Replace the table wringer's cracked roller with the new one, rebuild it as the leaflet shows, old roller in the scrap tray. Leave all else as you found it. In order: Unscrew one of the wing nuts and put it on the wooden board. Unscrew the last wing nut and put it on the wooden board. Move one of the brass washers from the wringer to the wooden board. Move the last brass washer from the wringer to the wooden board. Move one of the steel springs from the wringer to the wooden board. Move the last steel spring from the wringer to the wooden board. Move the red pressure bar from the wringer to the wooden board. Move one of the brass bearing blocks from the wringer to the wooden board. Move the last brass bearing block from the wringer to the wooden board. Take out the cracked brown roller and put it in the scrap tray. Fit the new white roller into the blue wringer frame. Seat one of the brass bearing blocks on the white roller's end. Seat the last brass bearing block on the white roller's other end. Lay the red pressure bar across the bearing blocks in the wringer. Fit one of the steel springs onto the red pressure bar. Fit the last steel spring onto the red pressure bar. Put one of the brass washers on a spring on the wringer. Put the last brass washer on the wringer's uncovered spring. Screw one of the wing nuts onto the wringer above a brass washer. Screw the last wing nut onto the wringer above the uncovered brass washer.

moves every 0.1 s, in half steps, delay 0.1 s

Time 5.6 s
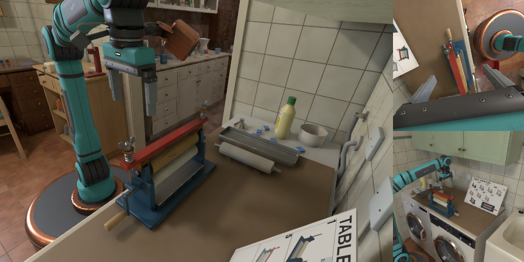C529 R468554354501600501418500557110

R496498469498494502500
hold
hold
hold
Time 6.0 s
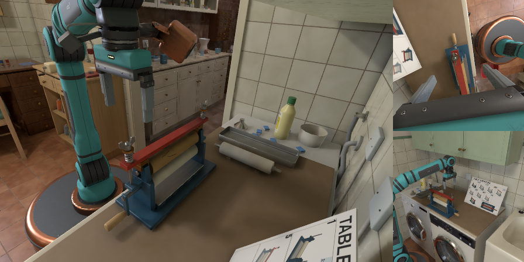C529 R468554352500600500417500556110

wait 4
R498496504
hold
hold
R498506498500492500460
R497518492500484500460
R494536483500472500460
R492552479500462500463
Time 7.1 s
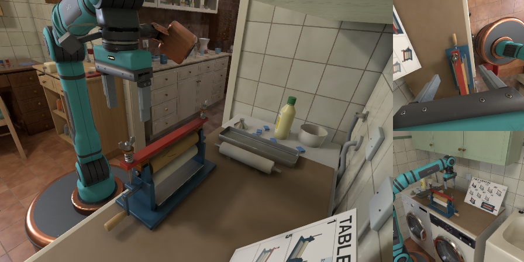C529 R468555351500600500415500552071

R492566481500458500500
R494572483500458500500
R495572491500464500500
R496562498500470500500
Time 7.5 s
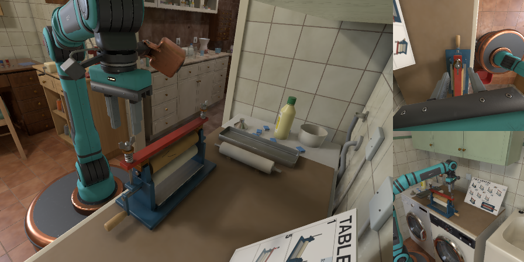C529 R467566347500600500405500532044

R498542502
hold
hold
R498500502500500500460
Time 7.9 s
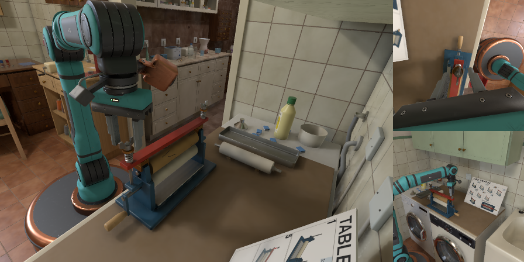C529 R467573347500600500402500522044

R498498502500500500460
R498498502500500500460
hold
hold
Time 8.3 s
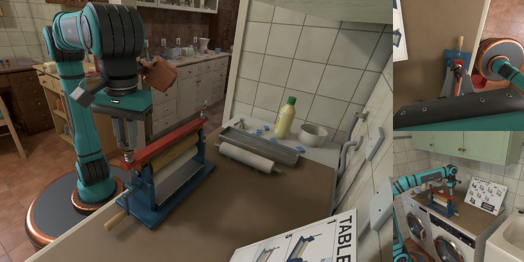C529 R467573347500600501402500522016

hold
R498496502500466500500
R498496502500434500500
R498496502500404500500
R498496504500400500537
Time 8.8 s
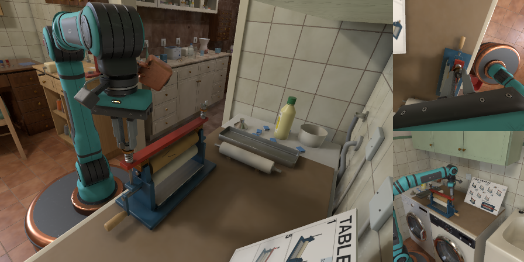C529 R467573347500600500400500496016

R498496504500424500500
R498498504500456500500
R498498502
R495498505500498500500
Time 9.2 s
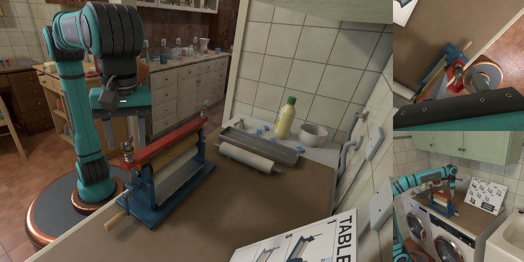C529 R467573347500600500407500463053

R480494520500516500500
R462490536500532500500
R449490542498546500500
R443492538500552500500
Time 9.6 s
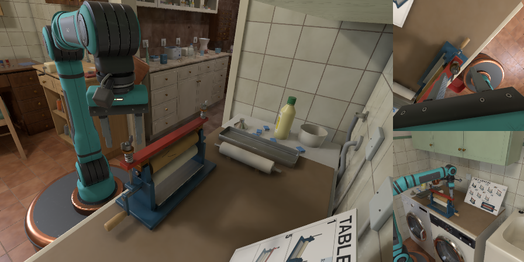C529 R463572351500600500403500476053

R444496516500554500500
R447496492500554500500
R460498465500552500500
R478498447500552500500
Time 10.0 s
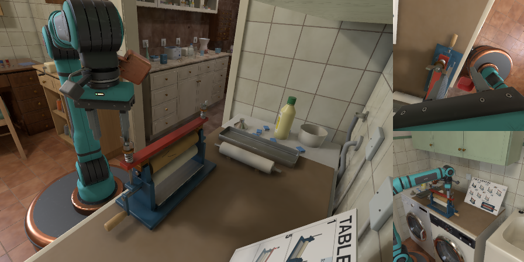C529 R455572351500600500400500505053

R507498444500552500500
R533498456500554500500
R554498486500554500500
R564498522498554500500
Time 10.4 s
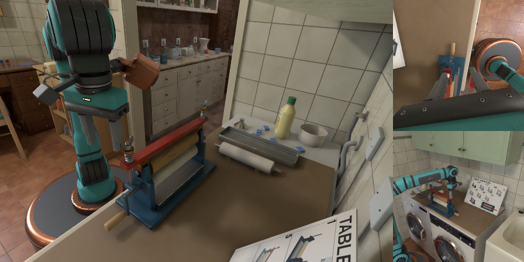C529 R458572344500600501406500533052

R558498555498550500500
R541498577498542500500
R509496580500528498500
R476496568
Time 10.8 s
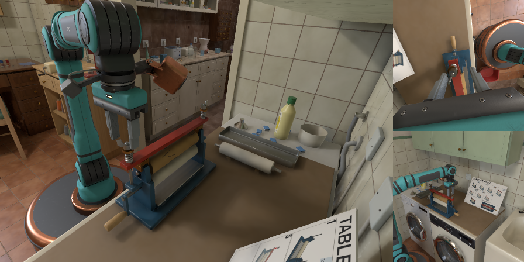C529 R466572353499600500417499556053

R444496534
R430496498
R438498461500500500500
R459498435
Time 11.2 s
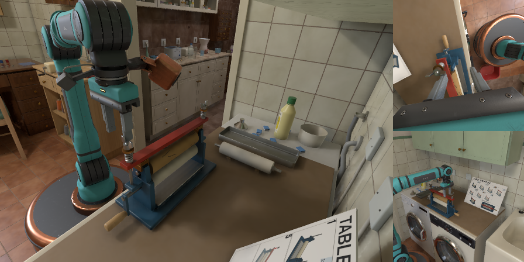C529 R457572355501600500418500557053

R496498431
R529498443
R557498480
R566498518
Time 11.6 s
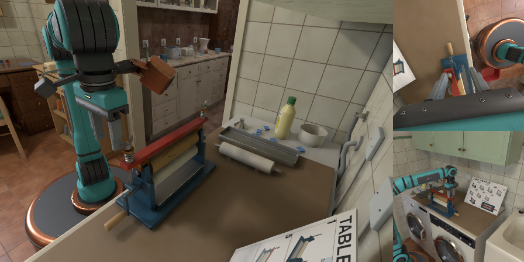C529 R459572346500600501418500557053

R552498554
R528498574
R490496571
R458496551
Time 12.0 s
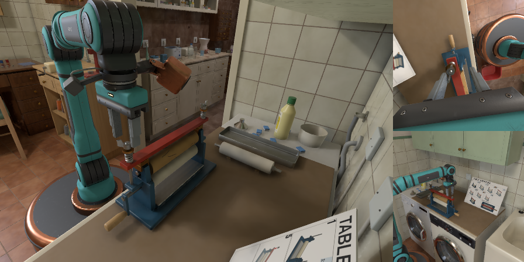C529 R465572355500600500418500557053

R436496513
R430498478
R448498446
R478498429
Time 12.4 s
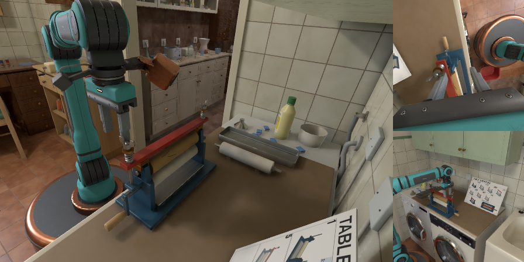C529 R456572354500600500418500557053

R515498437
R547498459
R562498501
R562498537
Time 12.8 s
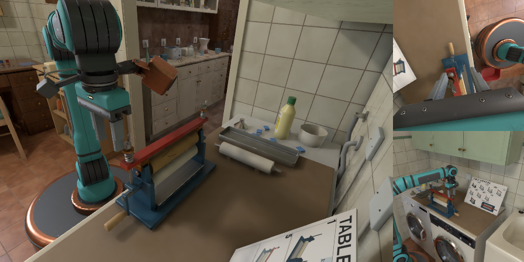C529 R461572346500600501418500557053

R538496567
R509496578
R471496561
R442496533
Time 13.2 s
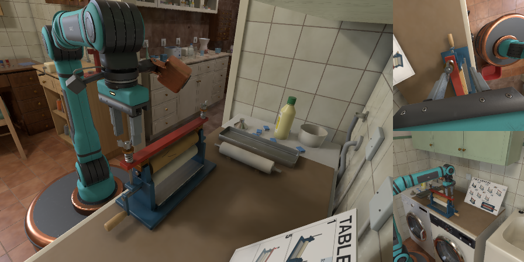C529 R463572356500600500418500557054

R432498492
R436498458
R465498436
R498498429
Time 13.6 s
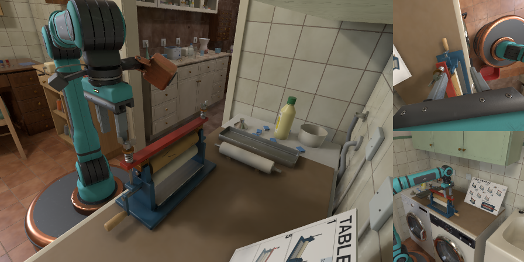C529 R455571352501600500418500557053

R534498450
R559498481
R562498521
R554498555
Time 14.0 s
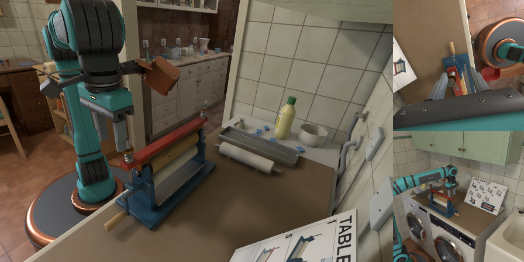C529 R462572347500600501418499557053

R522496573
R489496573
R452496547
R434498512
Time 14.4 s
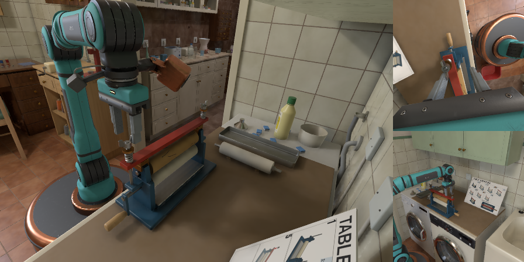C529 R463571357500600500418500557053

R435498470
R453498440
R486498430
R519498438
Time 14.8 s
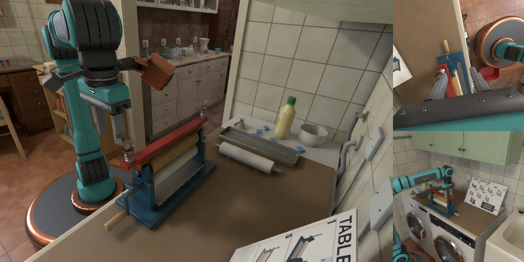C529 R455571350500600500418500557053

R548498469
R564496505
R557496545
R541496563
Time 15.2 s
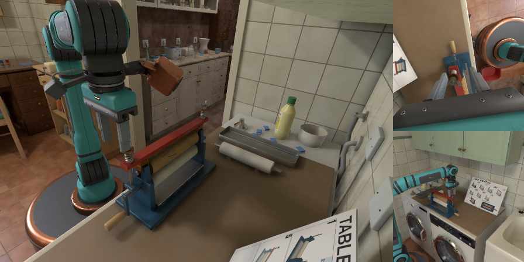C529 R464571348500600500418500557053

R524498535
R513500493
R506500464
R498500462
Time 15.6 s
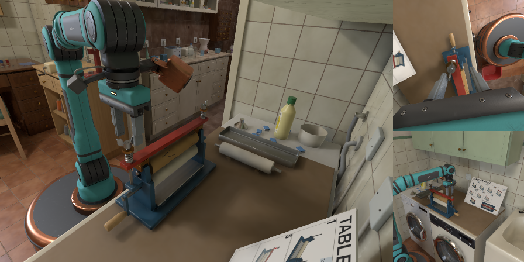C529 R467572350500600500418500557053

hold
hold
hold
R498498502500500500460
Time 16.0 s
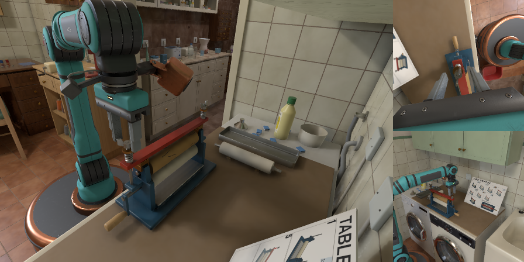C529 R467572347500600500418500557052

R498498502500500500460
R498498502500500500460
R498498502500500500479
hold
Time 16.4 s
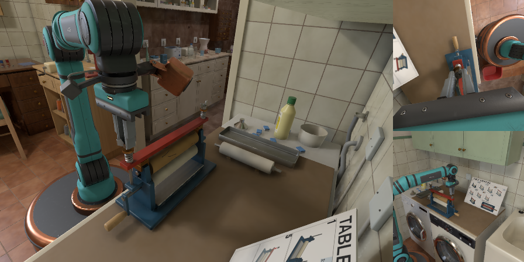C529 R467572347500600500418500557016

hold
hold
R498494502
R498490504
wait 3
R498496502
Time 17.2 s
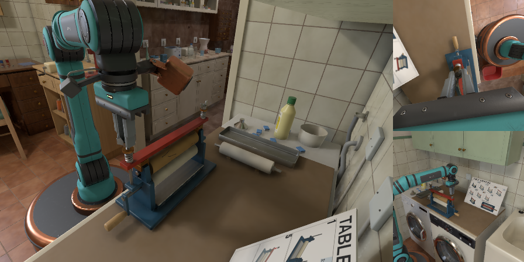C529 R467571347500600500418500557016

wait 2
R498476502
R504456500
R527438493
R556438484
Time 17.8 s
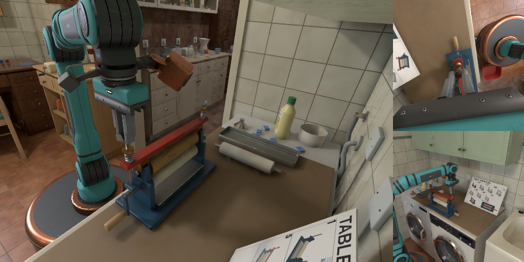C529 R468565346500600500418500557016

R592460470
R615490463
R621530462
R613564465
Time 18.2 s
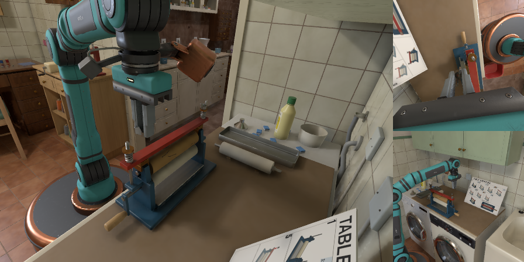C529 R483562342499600501418499557016

R592596472
R573618480
R558632485
R550638488
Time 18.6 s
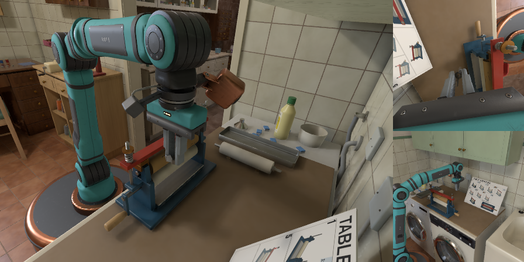C529 R497579338499600501418499557016

R548640487
R546640489
R544640489
R539640491
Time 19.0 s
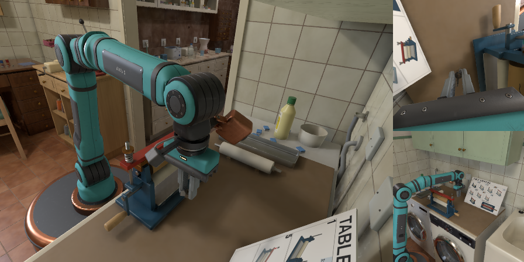C529 R505602335499600501418499558016

R529638493
R516630498
R506606501
R500574502
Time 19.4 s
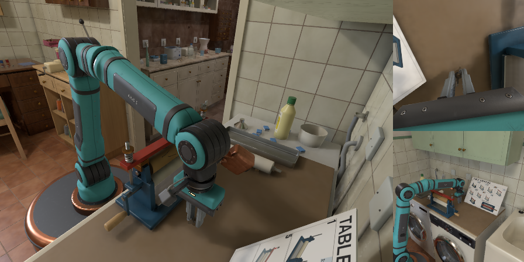C529 R509623334500600501418499557016

R498540502
R498518502500500500520
R498504502
hold
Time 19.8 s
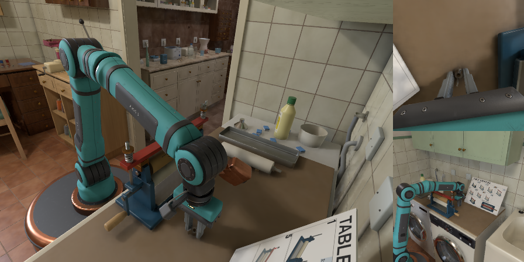C529 R509629334500600501418499557036

hold
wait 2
R500474502
R500448504
R499408512498500498500
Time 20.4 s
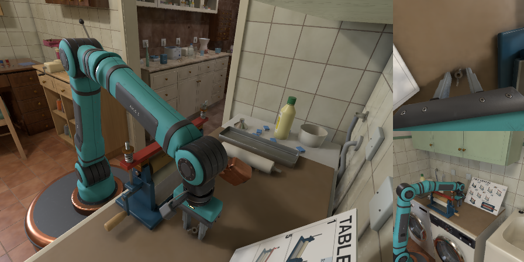C529 R509626334500600501418499557036

R499380524498500498508
R501366544
R501364563500500500500
R503366577
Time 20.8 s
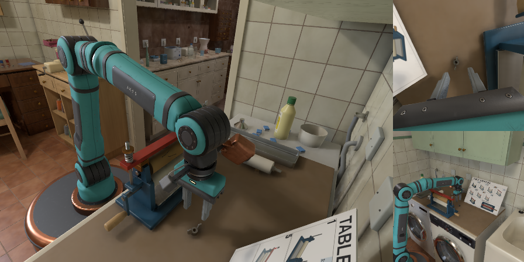C529 R509605341500600500418500557044

R502366583
R502368585
R502368585
R502370587
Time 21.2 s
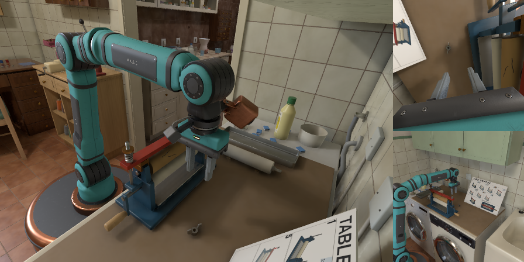C529 R509587352500600500418500557044

R504372589
R503378597500496500500
R504390607500490500500
R506416623500482500500
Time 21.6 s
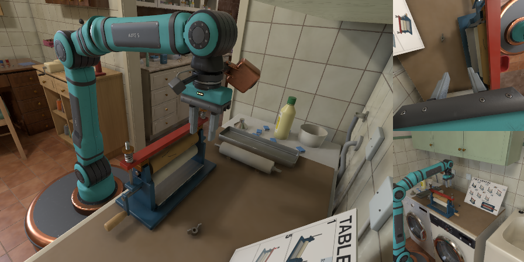C529 R510568366500600500417501556044

R506442638502474500500
R507468650502466500500
R508484654502462500500
R508492656500460500500
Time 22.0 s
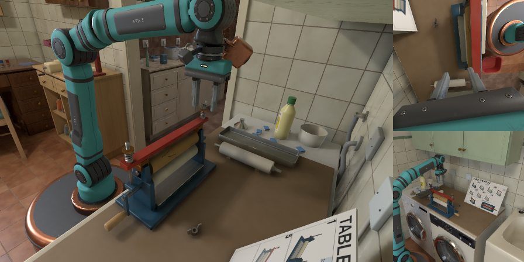C529 R511560391500600500408500540044

R509502650500460500500
R506526623502468500500
R504552589502476500500
R502568551
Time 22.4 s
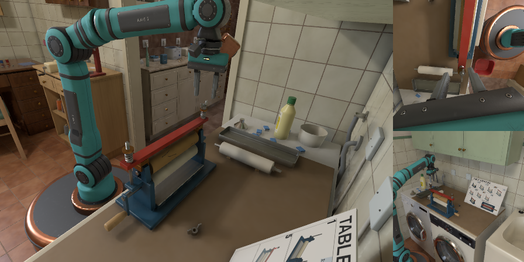C529 R512563409500600499403500524044

R499570524
R499550510
hold
R498508502
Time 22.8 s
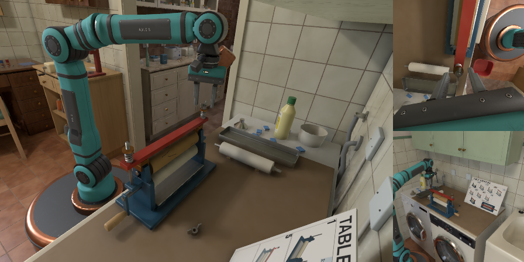C529 R512573412500600500402500522044

R498500500500500498460
R498500500500500498460
R498498500500500500460
hold
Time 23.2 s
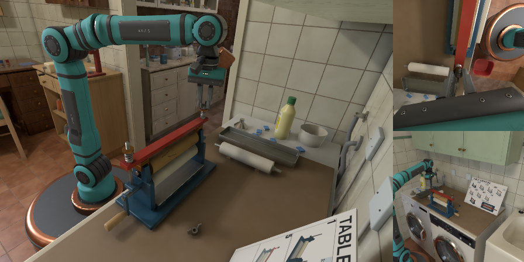C529 R512573412500600500402500522016

hold
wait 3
R498498502500466500500
R498498502500434500500
R498498502500404500500
